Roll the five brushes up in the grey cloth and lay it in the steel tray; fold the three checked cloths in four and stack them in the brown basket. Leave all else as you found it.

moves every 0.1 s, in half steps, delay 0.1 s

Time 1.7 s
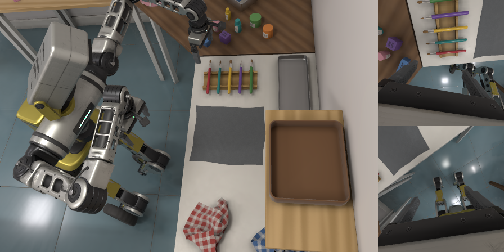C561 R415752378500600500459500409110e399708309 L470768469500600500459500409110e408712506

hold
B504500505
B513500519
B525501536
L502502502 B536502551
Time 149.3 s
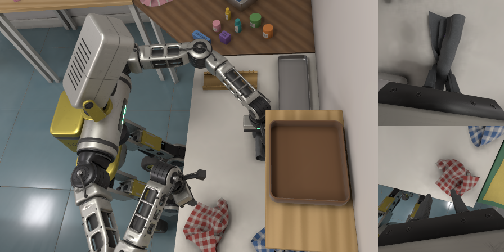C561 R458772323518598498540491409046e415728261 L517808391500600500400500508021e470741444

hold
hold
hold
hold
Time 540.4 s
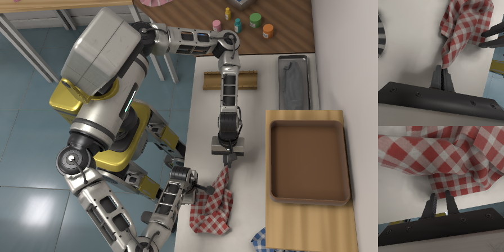C561 R455808334505600499491500400022e432723272 L486799358490594467401493510003e493737448

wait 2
R502502499
hold
R500502500
hold
R501502502
R501504502499500498496
R499502503
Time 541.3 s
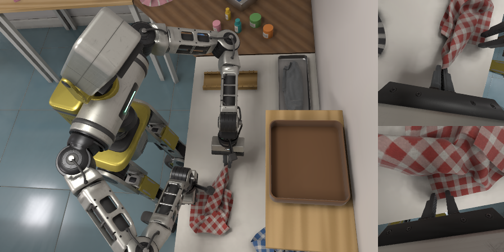C561 R455808334505600499491499400019e432723272 L486799358490594467401493510003e493737448

hold
hold
R499504503503500501497
hold
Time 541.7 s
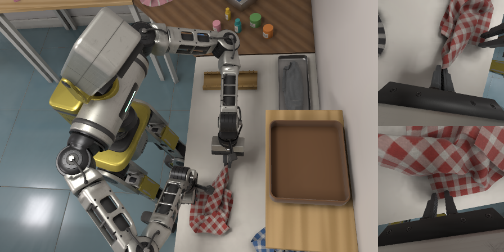C561 R455808334505600499491499400015e433723272 L486799358490594467401493510003e493737448

R499504503500500500496
hold
R499502503500500500497
hold
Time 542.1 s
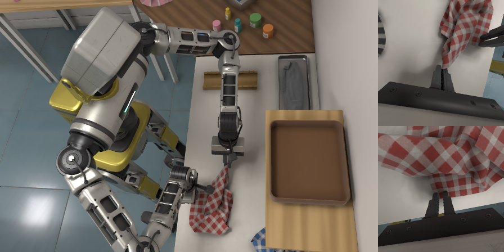C561 R455808335505600499490500400008e433723272 L486799358490594467401493510003e493737448

R499504503500500500497
hold
R498502501500500500508
hold
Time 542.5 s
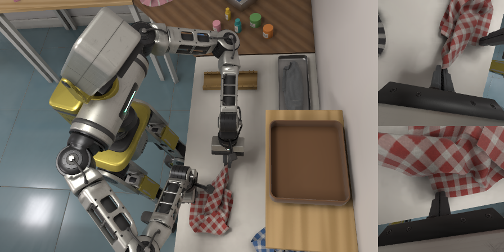C561 R455808335505600499490499400000e433724273 L486799358490594467401493510003e493737448

R498504501
R500504500500500500497
hold
R500504500500500500508
